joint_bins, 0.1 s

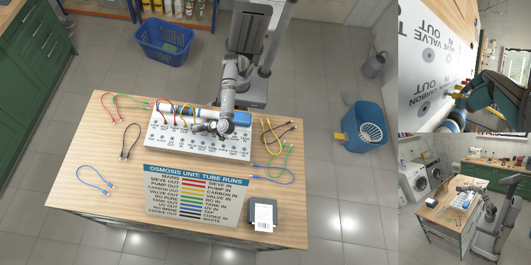R joints 28 38 31 76 -70 95 59, 471 -210 85, -62 -30 -72, 43 -90 0, 2, tips 13 28 104, 13 48 106, 5 38 53. Torso joints 466. Base. Camera 1065 -116 1191, -45 -5 -89, -16 99 2

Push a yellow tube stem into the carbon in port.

128 128 128 128 128 128 128 0 128 128 128 128 128 128 128 128 128 128 128 128 128
